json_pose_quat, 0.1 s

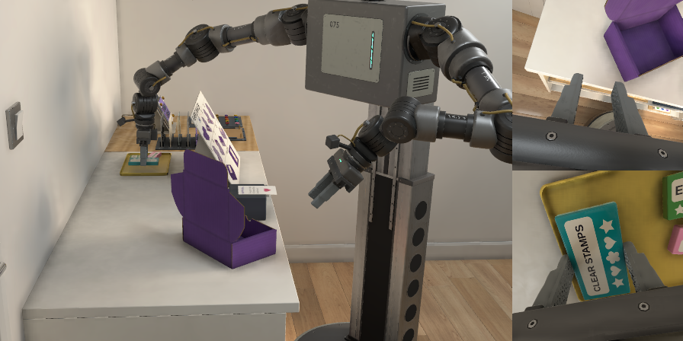R 361 -744 46, 4 -3 -100, -58 -82 0, 57. L 464 210 204, 47 -47 -75, -58 -80 14, 34. Base. Camera 1521 1223 745, -62 -72 -31, -76 65 1
{"right": {"position": [0.361, -0.744, 0.046], "rotation": [0.009, 0.952, -0.303, 0.026], "gripper": 0.057}, "left": {"position": [0.464, 0.210, 0.204], "rotation": [0.169, 0.898, -0.265, 0.309], "gripper": 0.034}, "base": [0.000, 0.000, 0.000]}

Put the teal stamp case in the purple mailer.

{"right": {"position": [0.390, -0.726, 0.071], "rotation": [0.006, 0.970, -0.243, 0.022], "gripper": 0.053}, "left": {"position": [0.464, 0.211, 0.204]}}
